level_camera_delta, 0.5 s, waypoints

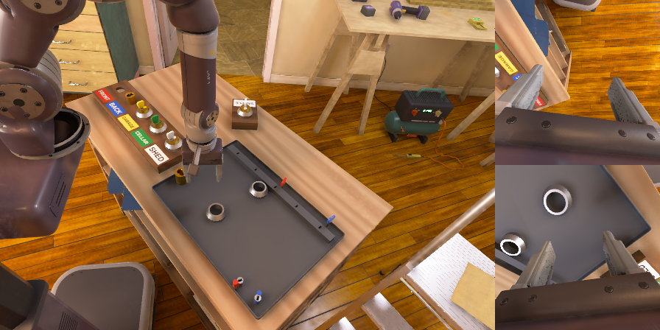R -71 631 498, 0 100 1, -100 0 -9, 69. L -600 455 640, 0 100 0, -99 0 -11, 94. Base. Camera 1555, 6 76 65, 100 -7 0

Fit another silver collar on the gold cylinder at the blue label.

R537545455499502500500 L500500500500500500500 B500500500
